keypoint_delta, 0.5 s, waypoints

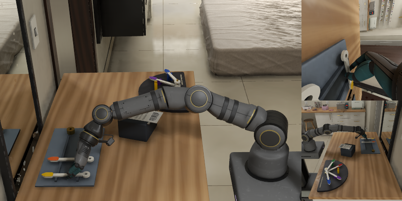R -291 987 1234, -63 78 2, -2 0 -100, 1, tips 13 29 104, 13 49 105, 6 37 60. Base. Camera 1852, -2 50 86, 100 3 0

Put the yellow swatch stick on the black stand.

R500482499500500497500500507t501510497i502490496m500500495 B500500500
